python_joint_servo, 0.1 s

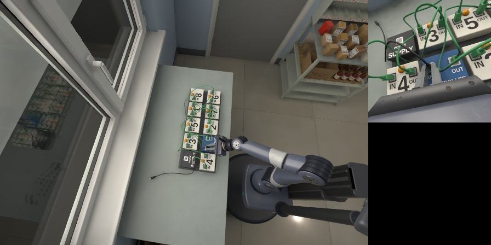R joints 28 5 115 40 29 -58, 451 -131 834, 65 0 -76, -1 -100 -1, 12. Torso joints 278. Base. Camera 554 168 1935, 6 -37 -93, -99 -14 -1
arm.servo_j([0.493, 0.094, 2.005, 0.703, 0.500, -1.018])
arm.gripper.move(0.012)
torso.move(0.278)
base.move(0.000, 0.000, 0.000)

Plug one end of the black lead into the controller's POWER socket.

arm.servo_j([0.488, 0.105, 2.008, 0.688, 0.492, -1.005])
arm.gripper.move(0.000)
torso.move(0.277)
